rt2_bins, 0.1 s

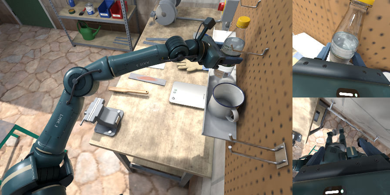R 283 -169 535, 0 0 -100, 0 -100 0, 110. L 766 225 471, 91 -29 -30, -31 -95 0, 62. Camera 326 -38 869, 22 53 -82, 87 -48 -8

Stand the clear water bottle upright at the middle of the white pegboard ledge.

0 128 128 128 128 128 128 0 128 128 128 128 128 128 81
